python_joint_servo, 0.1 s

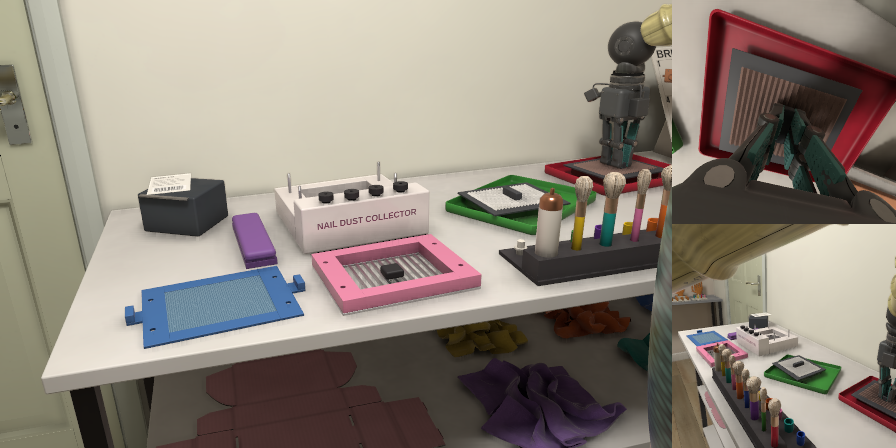R joints 144 60 12 98 -67 -62 24, 677 -594 47, 0 0 -100, -16 -99 0, 12. Torso joints 531. Base. Camera -53 512 387, 81 -46 -37, -50 -86 -4
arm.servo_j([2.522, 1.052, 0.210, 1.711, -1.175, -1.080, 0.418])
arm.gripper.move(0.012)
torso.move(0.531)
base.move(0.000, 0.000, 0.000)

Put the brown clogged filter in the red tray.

arm.servo_j([2.522, 1.052, 0.210, 1.712, -1.174, -1.080, 0.419])
arm.gripper.move(0.023)
